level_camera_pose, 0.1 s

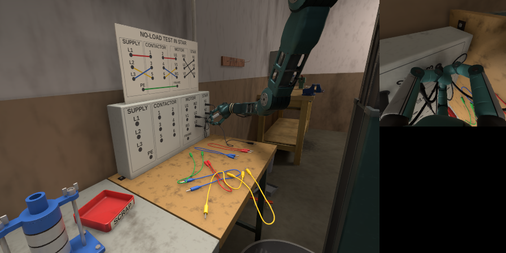R 107 271 1061, -78 58 23, 24 63 -74, 7, tips 0 10 125, 9 5 141, -13 7 140. Base. Camera 381, -1 27 96, 100 4 0
R527568515422558523524563426007t500500500i500500500m500500500 B500500500

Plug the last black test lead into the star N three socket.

R526567516421557524524564427023t500502499i469482466m532482467
